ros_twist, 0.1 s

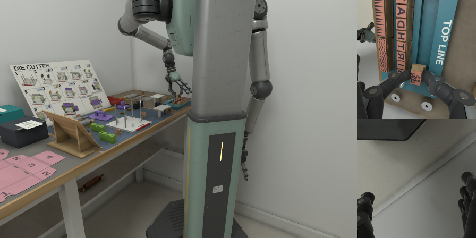R 151 -334 433, 1 -5 -100, 99 11 0, 126, tips 0 -75 145, 23 74 147, 0 74 147, -23 74 147. L 462 -28 871, -23 -20 -95, 70 64 -31, 13, tips 0 17 145, 23 -87 141, 0 -14 147, -23 -87 141. Base. Camera -863 419 1207, 89 -31 -34, -32 -95 2

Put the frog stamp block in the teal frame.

right_twist: {linear: {x: 0.000, y: 0.000, z: 0.000}, angular: {x: 0.00, y: 0.00, z: 0.00}}
right_gripper: {position: 0.126}
right_thumb: {thumb_x: 0.000, thumb_y: 0.000, thumb_z: 0.000}
right_index: {index_x: 0.000, index_y: 0.000, index_z: 0.000}
right_middle: {middle_x: 0.000, middle_y: 0.000, middle_z: 0.000}
right_ring: {ring_x: 0.000, ring_y: 0.000, ring_z: 0.000}
left_twist: {linear: {x: 0.021, y: -0.002, z: -0.009}, angular: {x: 0.16, y: -0.21, z: -0.09}}
left_gripper: {position: 0.000}
left_thumb: {thumb_x: 0.000, thumb_y: 0.000, thumb_z: 0.000}
left_index: {index_x: 0.000, index_y: 0.000, index_z: 0.000}
left_middle: {middle_x: 0.000, middle_y: 0.000, middle_z: 0.000}
left_ring: {ring_x: 0.000, ring_y: 0.000, ring_z: 0.000}
cmd_vel: {linear: {x: 0.000, y: 0.000}, angular: {z: 0.00}}
